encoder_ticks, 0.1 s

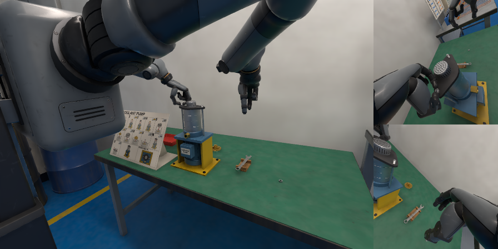R joints 83 97 -92 129 67 -42 48, 554 -258 319, 0 0 -100, 97 26 0, 62, tips 17 8 123, 27 86 125, 6 86 125, -13 41 66. L joints 90 71 -93 120 73 -39 36, 573 77 311, 0 0 -100, -74 67 0, 0, tips 17 -34 107, 25 -58 109, 6 -44 67, -13 -41 59. Torso joints 683. Base. Camera -95 -498 456, 74 61 -27, 62 -78 -8
2993,3151,1000,3517,2807,1569,2598,62,17,8,123,27,86,125,6,86,125,-13,41,66,3075,2852,987,3410,2884,1603,2460,0,17,-34,107,25,-58,109,6,-44,67,-13,-41,59,683,0,0,2048

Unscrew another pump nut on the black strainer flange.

2993,3150,1000,3516,2807,1569,2598,62,17,7,123,27,86,125,6,86,125,-13,40,66,3052,2832,993,3451,2682,1465,2824,0,18,-39,105,25,-53,107,6,-45,66,-13,-42,58,683,0,0,2048
